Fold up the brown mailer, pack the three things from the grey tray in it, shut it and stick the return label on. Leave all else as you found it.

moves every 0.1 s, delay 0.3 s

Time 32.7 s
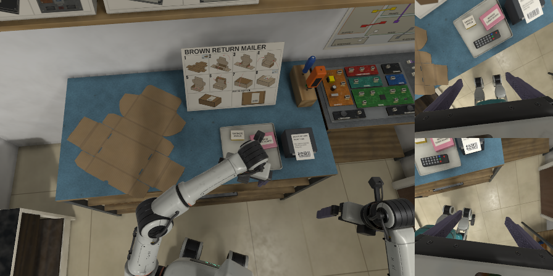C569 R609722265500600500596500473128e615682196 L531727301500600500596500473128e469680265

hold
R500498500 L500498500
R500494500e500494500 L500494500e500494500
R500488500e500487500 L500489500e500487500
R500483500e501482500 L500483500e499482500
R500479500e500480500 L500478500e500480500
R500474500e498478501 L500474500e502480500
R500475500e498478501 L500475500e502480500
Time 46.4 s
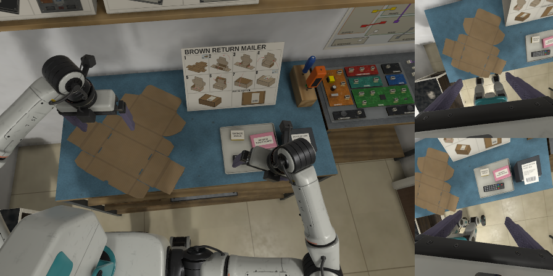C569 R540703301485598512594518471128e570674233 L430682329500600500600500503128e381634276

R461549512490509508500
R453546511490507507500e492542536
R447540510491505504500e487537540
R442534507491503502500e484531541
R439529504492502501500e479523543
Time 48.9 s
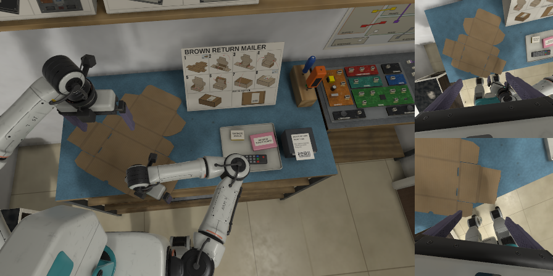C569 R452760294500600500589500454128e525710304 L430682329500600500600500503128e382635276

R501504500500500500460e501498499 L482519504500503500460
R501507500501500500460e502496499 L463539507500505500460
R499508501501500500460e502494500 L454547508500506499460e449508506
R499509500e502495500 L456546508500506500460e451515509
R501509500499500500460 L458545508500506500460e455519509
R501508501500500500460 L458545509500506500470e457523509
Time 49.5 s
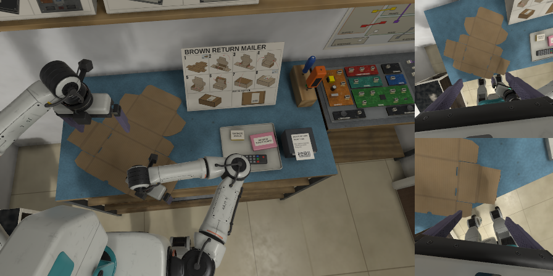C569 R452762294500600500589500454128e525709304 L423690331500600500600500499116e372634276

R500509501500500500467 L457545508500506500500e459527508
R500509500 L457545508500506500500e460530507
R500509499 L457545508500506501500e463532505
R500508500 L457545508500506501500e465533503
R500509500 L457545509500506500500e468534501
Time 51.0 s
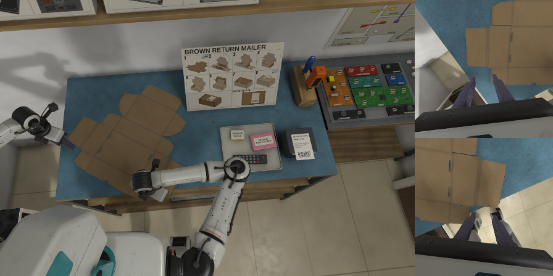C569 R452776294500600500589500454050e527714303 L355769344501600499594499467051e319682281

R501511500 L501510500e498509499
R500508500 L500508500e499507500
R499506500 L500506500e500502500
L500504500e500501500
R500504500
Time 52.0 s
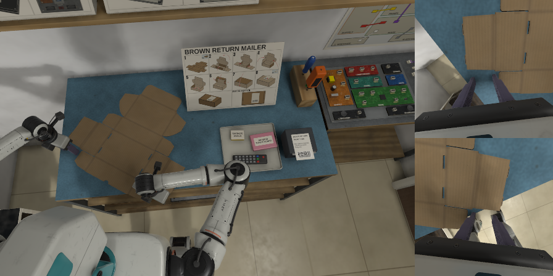C569 R452784294499600501589501454049e527718301 L352784344500600500594500465050e319690282

R488502506 L509502495
R492501504500500500500 L508501496
R497499502 L505500498
R496493502 L505493497
R496487503 L506487496
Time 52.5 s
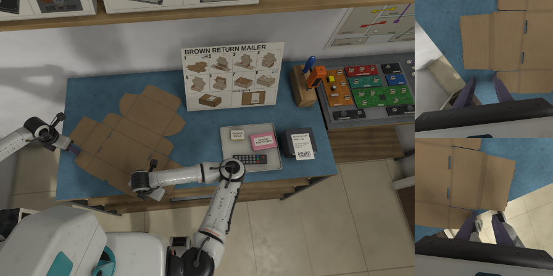C569 R449784296500600500589500454047e523718303 L353784343499600501594501465048e319690282

R500488506501497501500 L507489493
R506494509501494501500 L508496488
R512498513501492502500 L510500485
R516499515501491502500 L512500482499499498500
R520499518500489501500 L515500479499495498500
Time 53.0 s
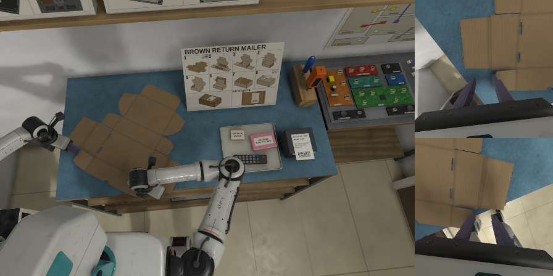C569 R450780297502600500590498457048e523716304 L354780342499600501594502465049e318688281

R523499520500488501500 L517500476499490499500
R525499522501488501500 L521501476499488499500
R527499523501488501500 L524500476499487498500e500496499
R527499524501488502500 L527500476499487498500e502494501
R526499524500488502500 L528500478499488498500
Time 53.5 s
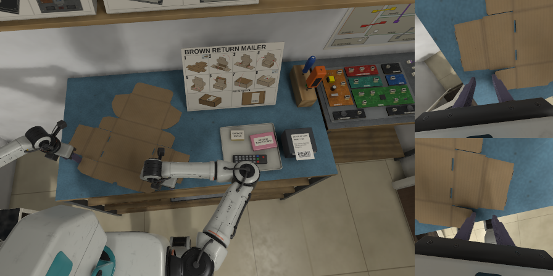C569 R461780306501600500597499475048e534713299 L360780332498600501597502475048e315687278

R524498522500488501500 L529500480499489498500
R521498520501489501500 L528499483499490498500
R518499517501491501500 L525500485500491498500
R514498514500493501500 L523499489500493498500
R504492508500496501500 L517493494
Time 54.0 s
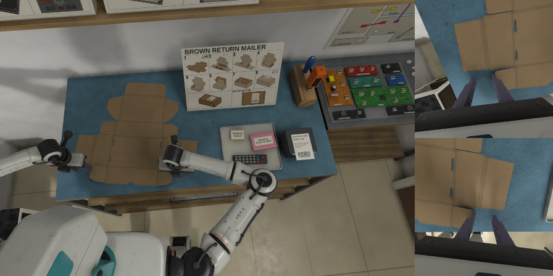C569 R477780318501600500600499497048e546710292 L372780321499600500600501497048e316685278

R495486503 L513486498
R488483500 L514482500500499499500
R483481499 L517482500
R478483498 L522483501
R474485498 L525486501
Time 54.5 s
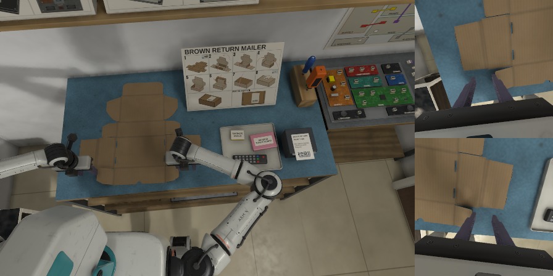C569 R482776323501600500600499505048e549707290 L380776317499600500600501505049e319684281

R473493498 L526493501e516491513
R474499498 L525498502500500499500
R473508498 L526504502
R472516498 L527511502
R473519499 L526517502
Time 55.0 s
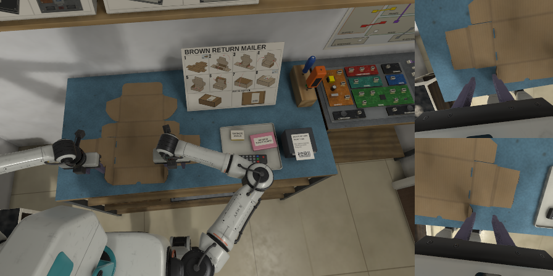C569 R470768322500600500600500505048e542704296 L391769317499600500600501505050e326679286

R476521498 L524521502
R481524498 L518524501
R487523500 L513524500
R494515500 L507515500
hold
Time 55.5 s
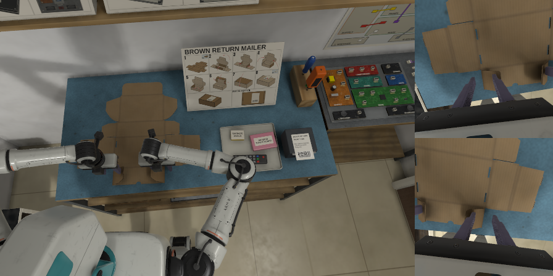C569 R456777321500600500600500505049e530709302 L405777318500600500600500505050e337682296

hold
R505482497 L493483497
R512462495 L485464495e482478485
R519455500 L478456499
R523461508 L474461506
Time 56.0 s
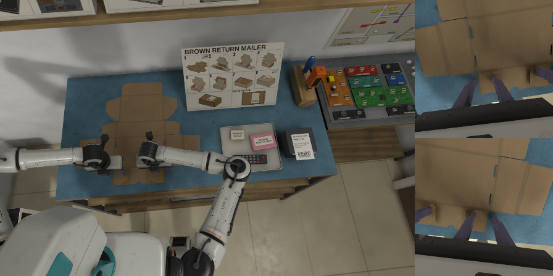C569 R454781321500600500600500505050e527712303 L407781318500600500600500505051e341685298

R527476523 L470475519
R529490534 L467489531
R530497539 L466498536
R529500541 L466501537
R528501541 L467501538e499503500
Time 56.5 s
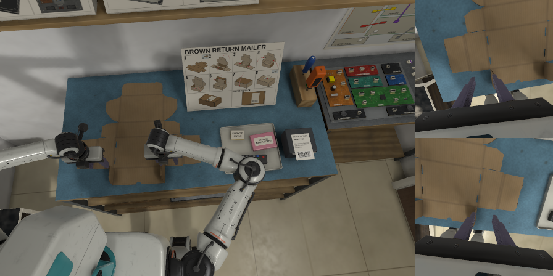C569 R466763327500600500600500505050e535703300 L393763323500600501600499505051e329677289

R526503542 L470503539
R520506544 L476506542
R512510546 L482510545
R505516546501501499500 L490515546
R500522543 L496522544501501501500
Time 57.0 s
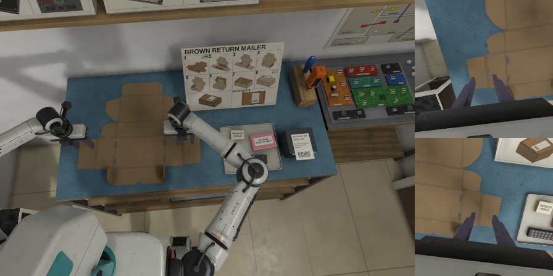C569 R481763349500600499600500505050e538702299 L376763344501600500600499505051e327680288

R498532533 L499532534
R498539522 L500539522
R498533511 L501533511
R497521504 L502521504
R497512500 L504512500501500500500
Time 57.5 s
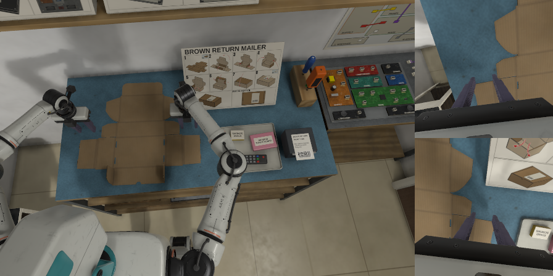C569 R484775371500600499600500505050e522705306 L371776365500600499600500504051e340690298

R495507499 L505507500
R492504499 L508503500
R490501500 L510502500
R491500500 L507501501
R495498500 L504499501
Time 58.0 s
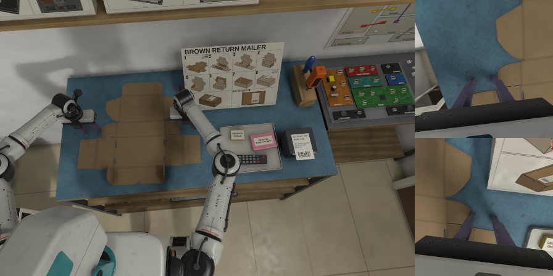C569 R482784372501600500600499504049e518710307 L373784367500600500600500505050e344696301

R493488500 L506488501
R490476499 L510476500e502483500
R485471499 L515472500e504483501
R480474498 L520474500
R475480499 L524480501
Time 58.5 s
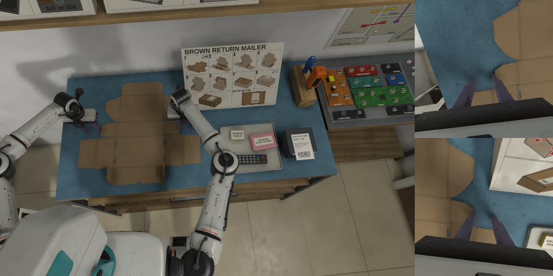C569 R480781372502600500600498504048e517709307 L375781367499600500600501505049e345695301

R473485498 L527485501
R473493498 L528493501
R475499499 L526499501
R474505499 L526505501
R472510499 L528511501
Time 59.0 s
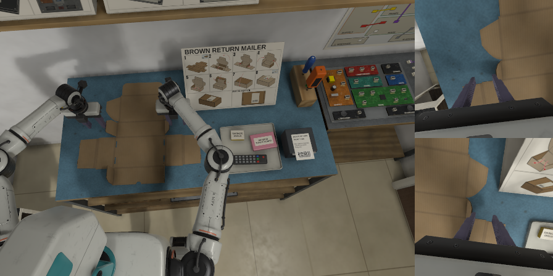C569 R470769372501600500600499505049e512702309 L385769368500600500600500505050e349688302

R473517499 L527517501
R476522499 L524521502
R482525499 L518525501
R488524500 L513524501
R494515500 L506515501
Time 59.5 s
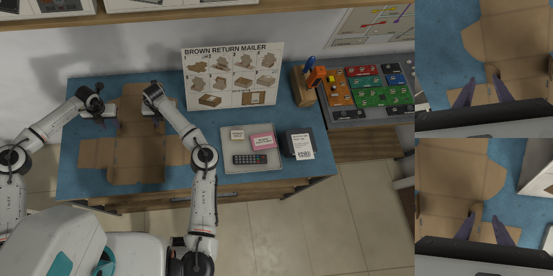C569 R455774371500600500600500505050e501704310 L400774368500600500600500505050e359691305

L502505500
R499502500
hold
R500499500 L500499500
R506481500 L494482500
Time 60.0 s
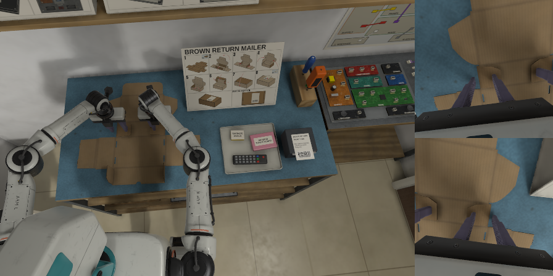C569 R451781371501600500600499504049e494708310 L404782368500600500600500505050e365697307

R511461498500500500540 L488462499
R508453490501500500540 L480454497
R499460479500500500540 L474460494500500500460e476473492
R486478469499500500540 L464474490499500500460
R476496462499500500533 L457488485499500500460
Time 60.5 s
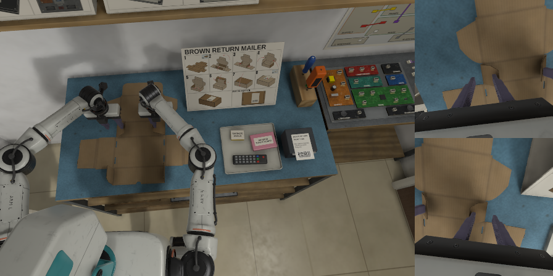C569 R454771370500600501600500504050e499704311 L401771368500600500600500504050e362692306

R473511461 L456499480
R474522464 L457505476500500500468
R478532468499500499500 L461509472
R481536473 L463512468
R489531484 L465514467
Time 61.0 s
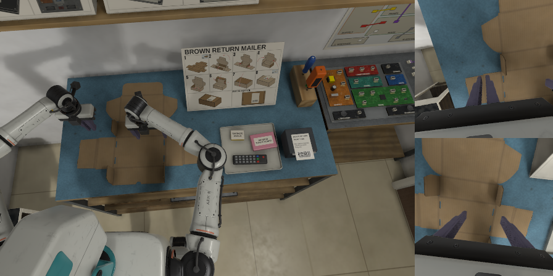C569 R444766352501600501600499505112e506701310 L379762360500600501600500504010e342683298

R497523495500500500500 L468518468
R500516499 L475528474e479509481
R500512500 L482536482e488510489
R500512500 L491533491
R500511500 L499524497
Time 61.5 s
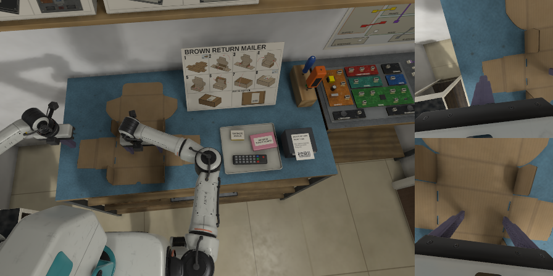C569 R437781342502600501600498504114e504710309 L360770343500600501600500505000e321685283

R501512500 L503516500
L505510502
L507505502
L510502502
L510501501
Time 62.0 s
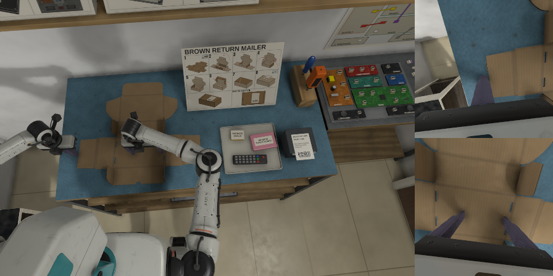C569 R437783342500600501600500505112e504711309 L358784340500600500600500504000e318689281

L507499501
L509491501
L511482502
L516476502
L520476502
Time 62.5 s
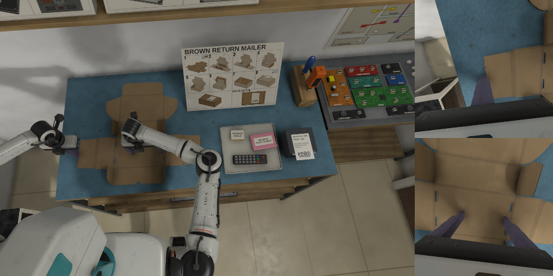C569 R437783342500600501600500505112e504712309 L359784340498600500600502505000e320690283

L524480502
L526487502
L522502502
L516516502
L512511501
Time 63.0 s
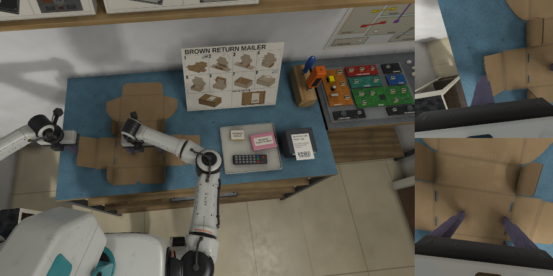C569 R437783342500600501600500505112e504712309 L365771340497600500600502505000e321685283

L510491502
L514479502e506488503
L519474502e509484504
L527474502500500497500
L533476503500500494500
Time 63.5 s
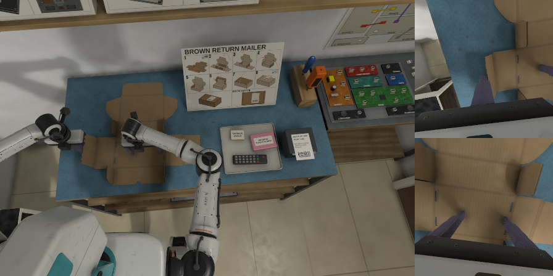C569 R437783342500600501600500505113e504712309 L372770340500600500600500505000e324685286

L537480503500500492500
L536484504500500491500
L528483503500500491500
L520478503501500492500
L515474503501500494500
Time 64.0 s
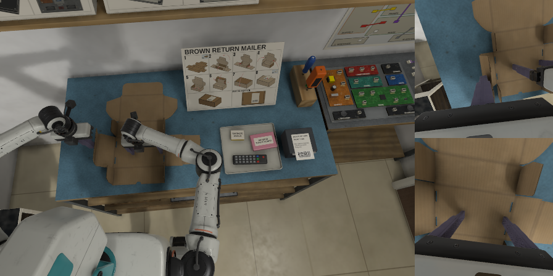C569 R437783342500600501600500505113e504712309 L389757341509600500600491504000e329679289

L511475502500500495500e501490498
L506485501
hold
hold
hold
